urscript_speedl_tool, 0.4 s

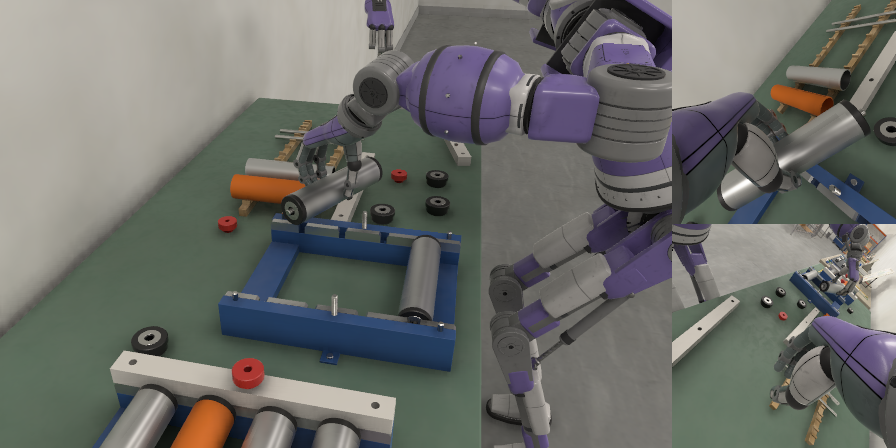R 120 362 1436, 0 100 1, 3 1 -100, 18, tips 15 30 124, 24 64 126, 6 63 125, -10 40 66. L 0 413 822, 0 100 2, 75 1 -66, 42, tips 14 -17 125, 21 -73 125, 4 -74 125, -12 -74 121. Base. Camera 1345, 0 51 86, 100 -1 0

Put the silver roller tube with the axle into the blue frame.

speedl(in_tool([0.000, 0.000, 0.000, 0.00, 0.00, 0.00]), a=5) # right
rq_move(205) # right
set_thumb([0.000, 0.000, 0.000]) # right
set_index([0.000, 0.000, 0.000]) # right
set_middle([0.000, 0.000, 0.000]) # right
set_ring([0.000, 0.000, 0.000]) # right
speedl(in_tool([-0.113, 0.227, 0.016, 0.00, 0.00, -0.88]), a=5) # left
rq_move(184) # left
set_thumb([0.000, 0.000, 0.000]) # left
set_index([0.000, 0.000, 0.000]) # left
set_middle([0.000, 0.000, 0.000]) # left
set_ring([0.000, 0.000, 0.000]) # left
set_base([0.000, 0.000, 0.000])
